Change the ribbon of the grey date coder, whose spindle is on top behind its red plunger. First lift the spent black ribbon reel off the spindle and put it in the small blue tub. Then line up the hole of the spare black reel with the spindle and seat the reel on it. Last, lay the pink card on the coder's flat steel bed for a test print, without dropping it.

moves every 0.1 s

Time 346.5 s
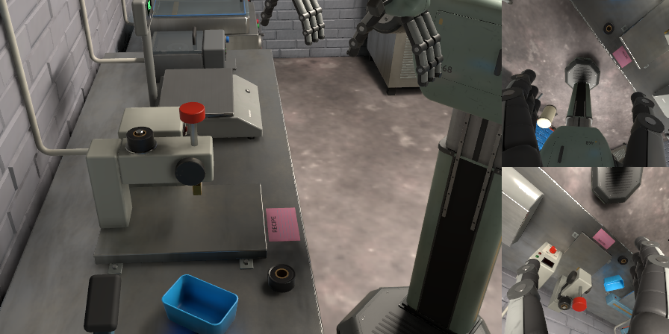C535 R521619563501600500573500432126t500425645i523574647m500574647r477574647e555549631 L557599471501600500427500569126t500576645i523426647m500426647r477426647e634540491

R502499500 L502499500
R501499500498499501500t500503500i500496500m500496500r500496500e502502505
R499500499494497503500t500507500i500493500m500493500r500493500e508506513
R496502500489492506500t500510500i500491500m500491500r500491500
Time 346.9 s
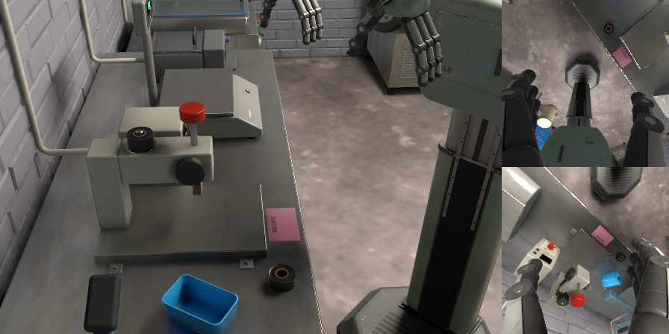C535 R520620562498600494576498435120t500430646i523568647m500568647r477568647e557550633 L557599471501600500427501569126t500576645i523426647m500426647r477426647e634540492

R492504500484487509500t500510500i500490500m500490500r500490500
R488506499482484512500t500508500i500499500m500499500r500499500e492545544
R485508498482482514500t500506502i500497501m500497501r500497501e489554541
R484509496482481516500t500496499i500499499m500499499r500499499e483564535
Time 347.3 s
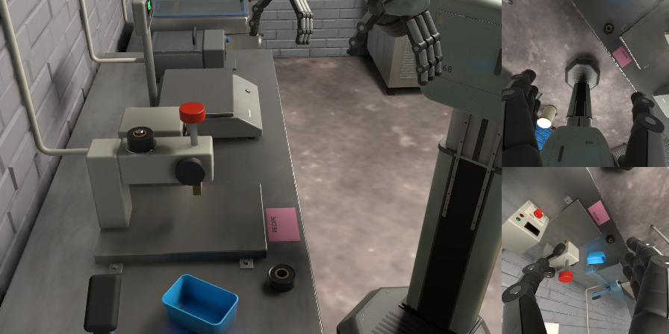C535 R513623561485593465590499457106t500438646i523562647m500562647r477562647e554569651 L557599472501600500427501569126t500576645i523426647m500426647r477426647e634540492

R483509494484481517500t500499499i500497499m500497499r500497499
R482508494487481517500t500502498i500497499m500497499r500497499 L502500499
R480509492488479519500t500504499
R477510491488478522500t500509501i500495501m500495501r500495501
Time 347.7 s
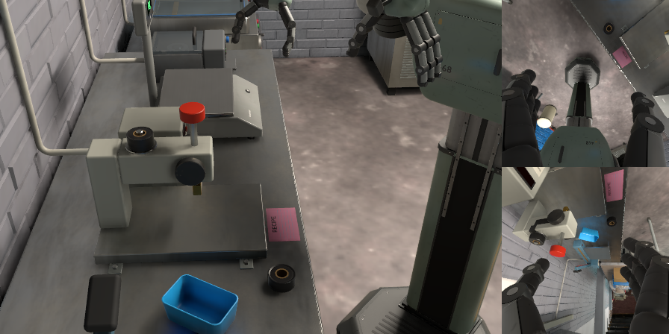C535 R504627556477578441597518486101t500439645i523559646m500559646r477559646e551594662 L557599471501600500427501569126t500576645i523426647m500426647r477426647e634540491

R473510490491476524500t500499500i500499500m500499500r500499500
R470509489494476524500t500501500i500499500m500499500r500499500
R468508487497476524500t500499500i500501500m500501500r500501500
R467507486500475524500
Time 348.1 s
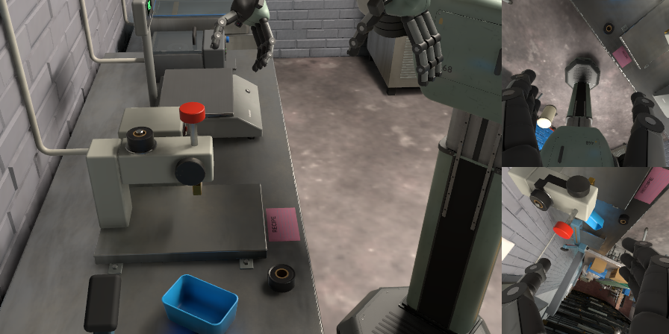C535 R490631550477564427584551518099t500440645i523557647m500557647r477557647e552601664 L557599472501600500427501569126t500576645i523426647m500426647r477426647e634540491

R466507484503475525500
R465506482505474525500
R466504481507475524500
R466503479509474524500 L503499500
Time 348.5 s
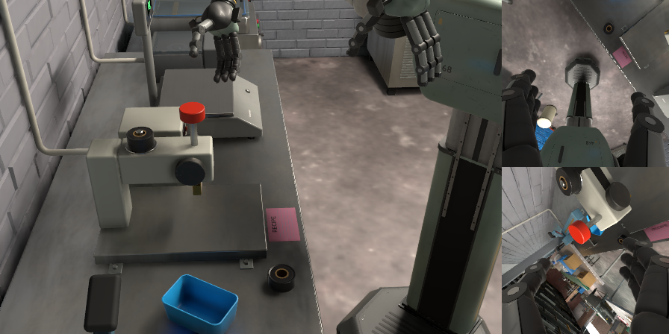C535 R474633542484563424548573550100t500440645i523558647m500558647r477558647e537602656 L557599471501600500427501569126t500576645i523426647m500426647r477426647e634540491

R468502479511475523500
R470503480512477521500
R479503485510482516500e455538450
R488502490508487511500e471523461
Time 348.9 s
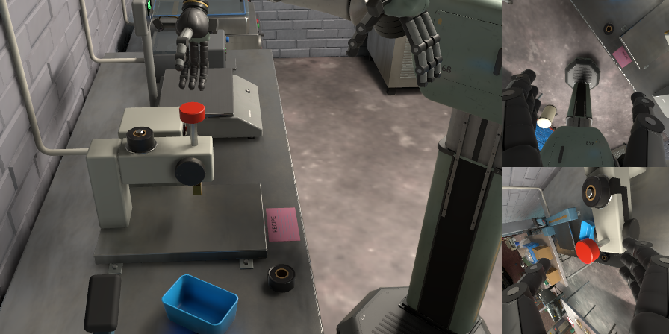C535 R462635535489570429509571570100t500440645i523558647m500558647r477558647e516615637 L556599471501600500427501569126t500576645i523426647m500426647r477426647e634540491

R492499494507490509500e483505473
R494499494506491508500e488495479 Le497503503
R493499493506492508500e491489483 Le497504505
R491499493506492508500e493485483
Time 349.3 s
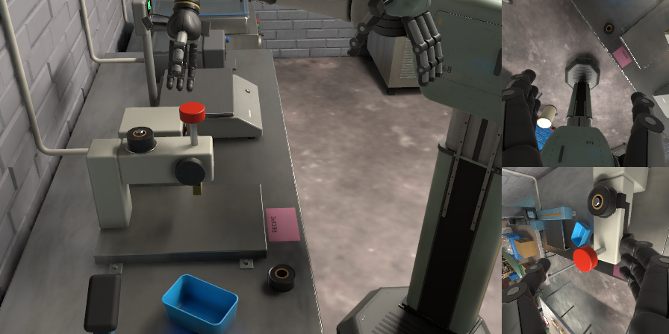C535 R458635532490575435490564576100t500440645i523558647m500558647r477558647e510614628 L557599471500600500427500569126t500576645i523426647m500426647r477426647e634540491

R490500493507490508500e493481483
R491501493508490508500e494479483
R491500493508491508500e495479483
R491499493509490509500e495479480
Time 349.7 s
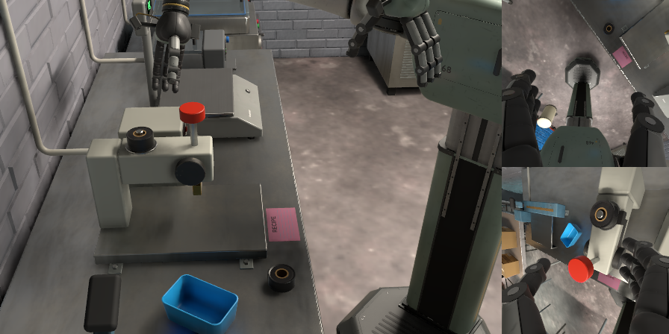C535 R453636529490581442471553580100t500440645i523558647m500558647r477558647e508606621 L557599471501600500427501569126t500576645i523426647m500426647r477426647e634540491

R489499491513485512500e495470471
R486499489517481516500e495463462
R483498489519480517500e498462458
R484501490519481516500e501465459
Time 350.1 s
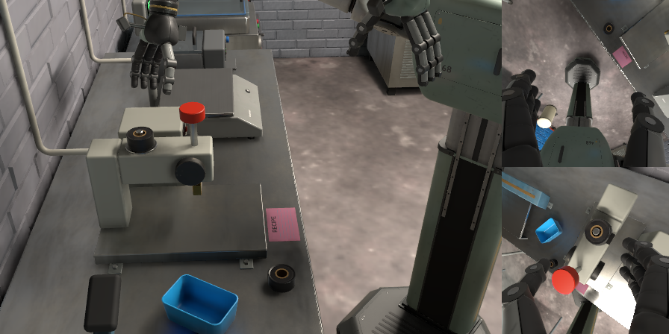C535 R446637525485591461441523577100t500440645i523558647m500558647r477558647e506591607 L557599471501600500427501569126t500576645i523426647m500426647r477426647e634540491

R485504490518484514500e504471462
R487510491515487512500e504479467
R489522491509492507500e502491477
R491531490503497503500e497504484
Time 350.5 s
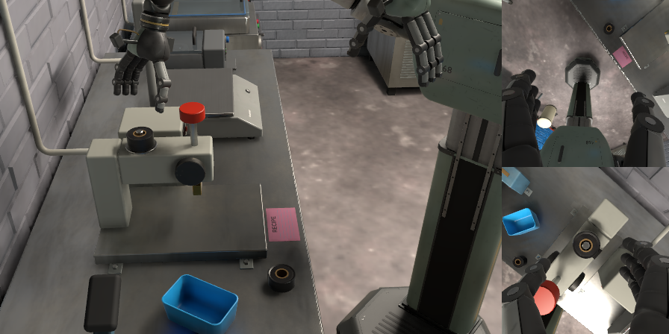C535 R439644521477594475427500568100t500440645i523558647m500558647r477558647e507582594 L557599471501600500427500569126t500576645i523426647m500426647r477426647e634540491

R493529492501499501500e496509489
R496520495500500501500
R500508497
hold
